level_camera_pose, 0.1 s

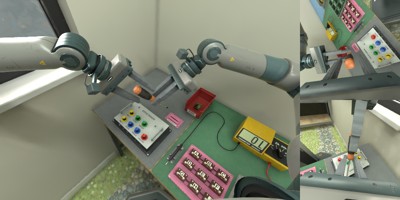R 15 402 353, -69 71 -17, -24 0 97, 26. L -23 363 345, 65 75 16, -72 67 -17, 65. Base. Head -12 49. Camera 628, 0 76 66, 100 0 0
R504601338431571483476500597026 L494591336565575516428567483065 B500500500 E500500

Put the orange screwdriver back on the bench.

R504600338431571484476500597000 L483579333564575516427566483065
